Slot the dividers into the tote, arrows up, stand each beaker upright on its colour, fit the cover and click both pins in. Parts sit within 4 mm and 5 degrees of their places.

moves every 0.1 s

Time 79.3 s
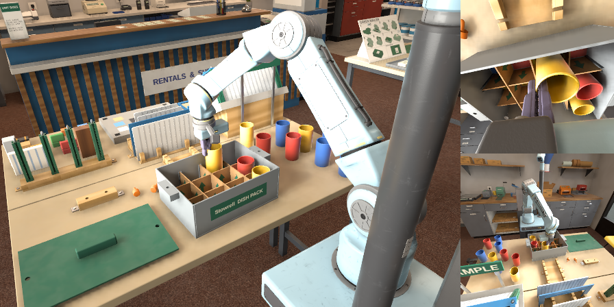C530 R479636486500600500581500559003e537538448

R500528500
R500520500
R500513500
R500509500
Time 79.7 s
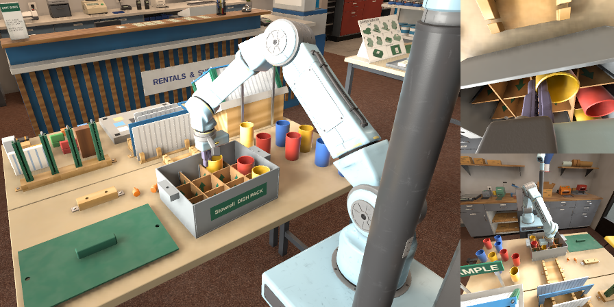C530 R479644486500600500581500559003e534543451

R500505500
hold
hold
hold
R501501500500500499510
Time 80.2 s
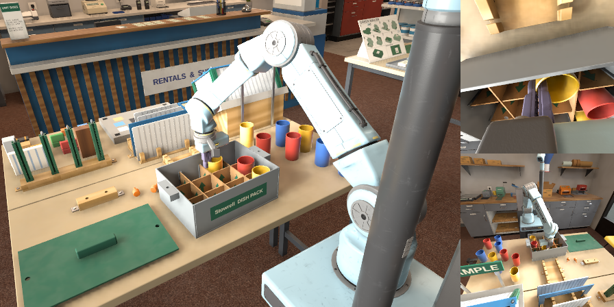C530 R479645486500600500581500559003e534543451

R501501500500500499508
R500500500
hold
hold
hold
